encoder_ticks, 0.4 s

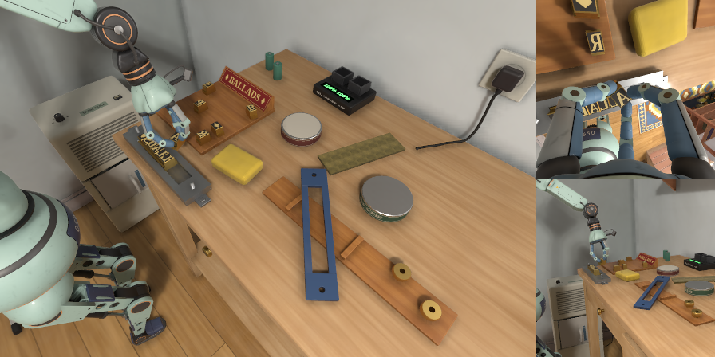R joints 10 0 118 -20 44 123, 398 -137 1078, 15 -29 -94, -50 -85 18, 22, tips 0 -23 146, 10 5 142, -19 13 146. Torso joints 277. Base. Camera 270 -696 1577, 36 52 -78, 82 -57 0
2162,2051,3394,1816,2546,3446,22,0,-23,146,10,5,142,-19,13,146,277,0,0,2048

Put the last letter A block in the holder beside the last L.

2167,2058,3450,1678,2550,3792,7,0,-14,143,10,5,141,-12,3,142,277,0,0,2048
